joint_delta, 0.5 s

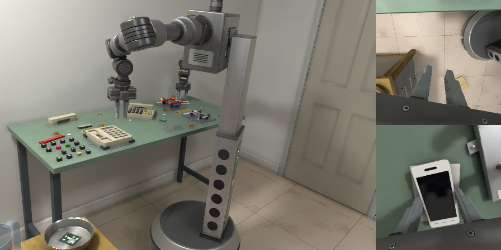R joints 57 60 -108 53 -41 12 126, 401 -650 28, 0 0 -100, 57 82 0, 55. L joints 95 85 -117 133 -73 -14 -84, 280 470 237, -1 0 -100, -65 -76 0, 23. Torso joints 917. Base. Camera -369 1586 692, 28 -89 -35, -94 -33 10

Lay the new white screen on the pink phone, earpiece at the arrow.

R608634454829460344249497 L499499500498501500500500
